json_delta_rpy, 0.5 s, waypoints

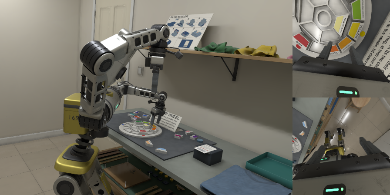R 283 -189 450, 0 0 -100, 0 -100 0, 110. L 325 527 76, -16 13 -98, 67 74 -1, 56. Base. Camera 268 -1121 598, -1 98 -20, 100 3 9

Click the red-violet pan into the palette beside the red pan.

{"right": {"position": {"x": 0.1, "y": -0.1, "z": -0.1}}, "left": {"position": {"x": 158.6, "y": -77.3, "z": -16.3}, "rotation": {"roll": -7.2, "pitch": -8.6, "yaw": 17.8}}, "base": {"forward": -0.1, "left": 0.0, "turn_left": 0.0}}
